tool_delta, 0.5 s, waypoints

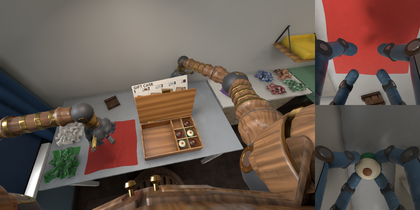R 180 848 800, -3 99 14, -57 10 -82, 44, tips 0 -32 179, 33 0 179, 0 32 179, -31 0 178. L -298 710 252, 0 100 0, -57 0 -82, 57, tips 0 38 179, 38 0 179, 0 -39 179, -39 0 179. Base. Camera 909, 0 83 56, 100 0 0

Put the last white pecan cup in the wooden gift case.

R606413484500500500485t500508497i489500495m500488495r511500496 L500500500500500500499t500500500i500500500m500500500r500500500 B500500500
